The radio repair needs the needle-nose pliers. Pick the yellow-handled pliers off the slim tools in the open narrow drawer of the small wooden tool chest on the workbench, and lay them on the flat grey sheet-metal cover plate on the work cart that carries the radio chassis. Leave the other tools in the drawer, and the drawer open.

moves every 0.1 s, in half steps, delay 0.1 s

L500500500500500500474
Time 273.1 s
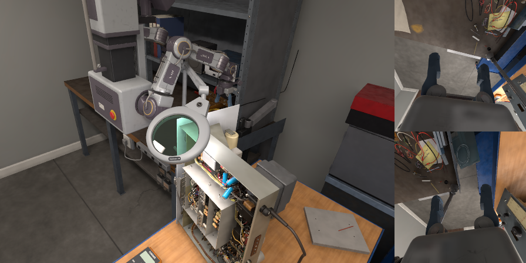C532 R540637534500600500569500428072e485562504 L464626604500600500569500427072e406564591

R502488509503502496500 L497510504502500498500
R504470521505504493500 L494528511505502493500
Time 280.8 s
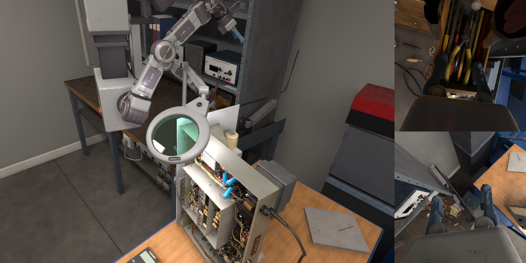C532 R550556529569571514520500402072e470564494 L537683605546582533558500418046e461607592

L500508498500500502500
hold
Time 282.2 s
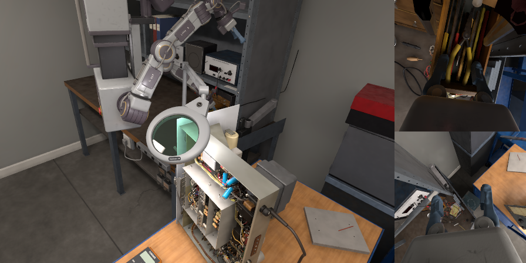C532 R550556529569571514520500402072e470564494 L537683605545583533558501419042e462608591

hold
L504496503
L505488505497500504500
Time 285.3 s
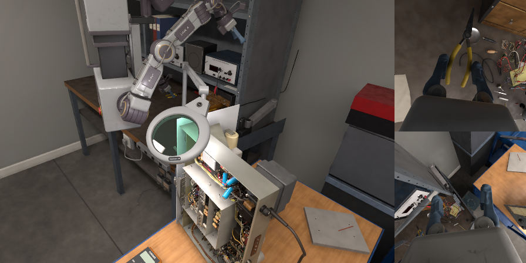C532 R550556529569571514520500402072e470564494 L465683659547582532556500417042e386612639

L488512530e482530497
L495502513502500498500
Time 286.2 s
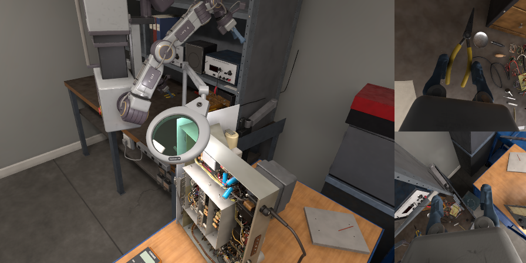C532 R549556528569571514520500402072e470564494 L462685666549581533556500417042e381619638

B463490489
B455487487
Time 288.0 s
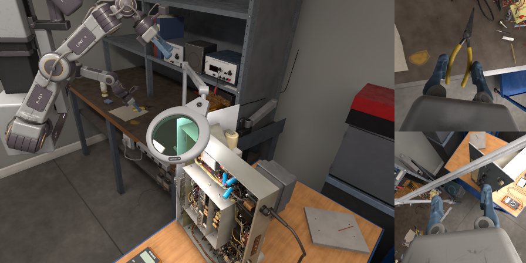C532 R480557457570571502503500400072e396564436 L418685608554581524541500409042e333619594

B486458457
B482450449
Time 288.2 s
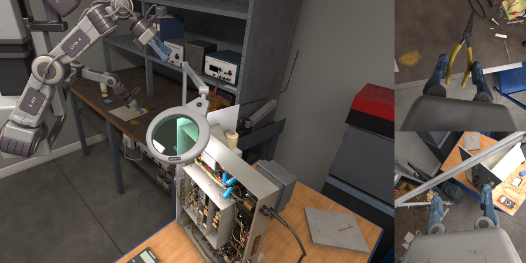C532 R479557444570571499498500400072e394564428 L423686598555581522537500407042e338619587

B480444443
B479441440
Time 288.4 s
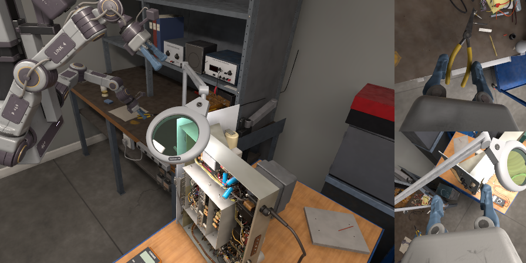C532 R476556423570571494491500400072e390564413 L432686580556581517529500404042e346619576

B479441440
B479444443
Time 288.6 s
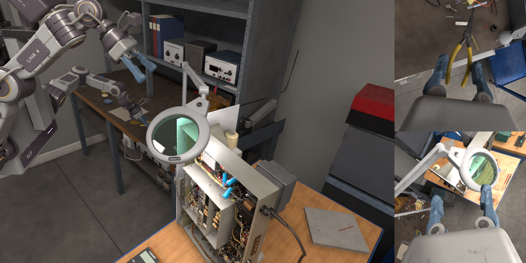C532 R467556391569571486479500402072e379564386 L442686552558581511518500402042e358619554

B481450448
B485458456
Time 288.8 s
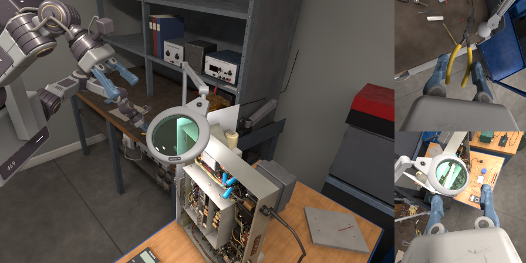C532 R461556373568571481473500404072e374564378 L446686535558581507512500401042e361619547

B489468466
B493479478
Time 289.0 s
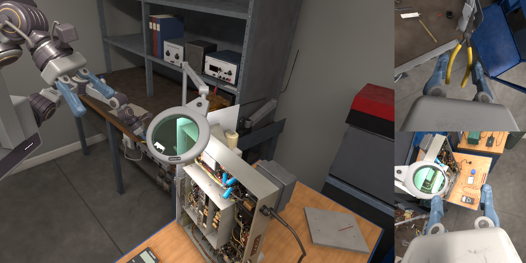C532 R452556354566571477466500406072e366564366 L448686517559581503505500400043e365619536

B498491490
B504499497
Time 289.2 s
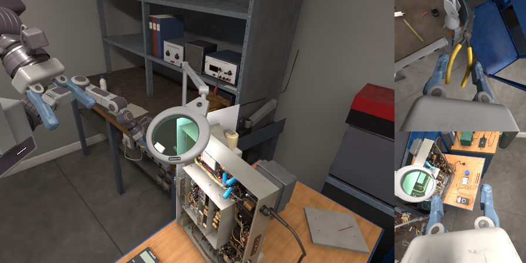C532 R447556345565571474463500407072e362564360 L450686508559581501501500400043e367619529

B513503497
B523505493
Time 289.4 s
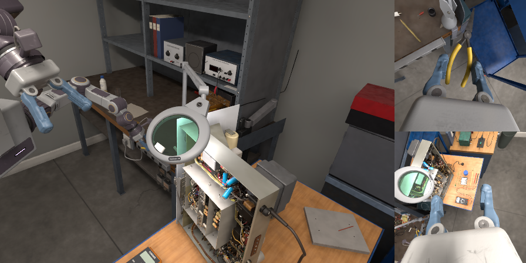C532 R448557344565571474462500407072e364564359 L451686507559581500500500400043e370619529

B533506488
B541507485
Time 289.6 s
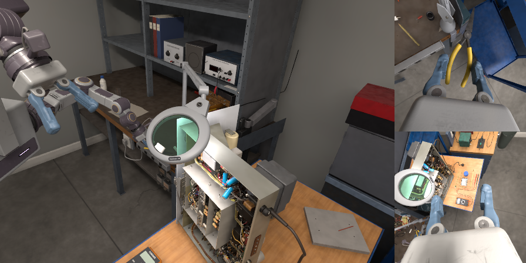C532 R451557343565571473461500408072e366564359 L456686506559581500499500400043e373620528

B548507482
B555508480
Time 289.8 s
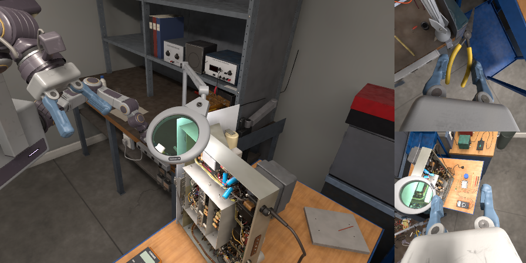C532 R458557340564571472459500409072e374564358 L467686503559581498497500400043e385619527

B560510478
B564511477
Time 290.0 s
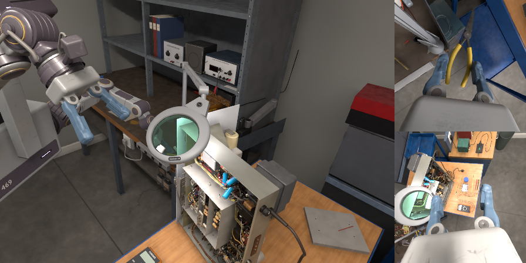C532 R468557336563571470457500410072e384564356 L481686498559581497494500400043e400619525

B566511476
B567510476
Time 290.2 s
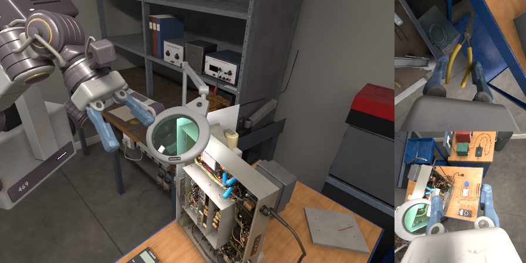C532 R479557331562571467453500412072e396564354 L499686493559581495491500400043e418619522

B566510476
B563510477
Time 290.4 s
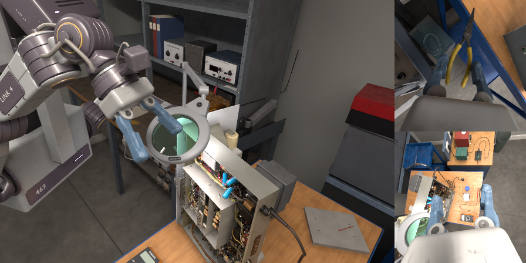C532 R494556323560571465449500414072e415564350 L521686484558581492486500401043e447619516

B560510478
B555510480
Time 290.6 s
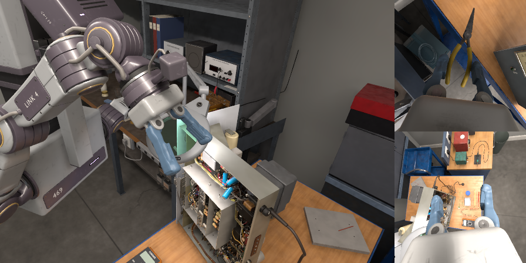C532 R502556319560571463447500415072e421564348 L533686479558581490483500401043e455619514

B549509482
B542507485
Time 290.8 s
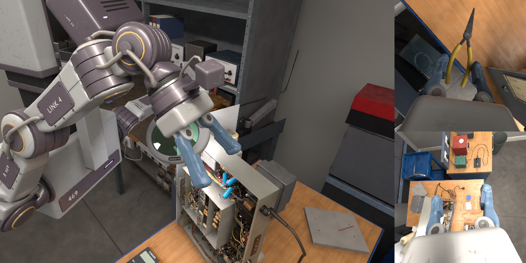C532 R512556313558571461444500417072e431564345 L548686472558581489480500402043e471619510

B533505488
B524504491
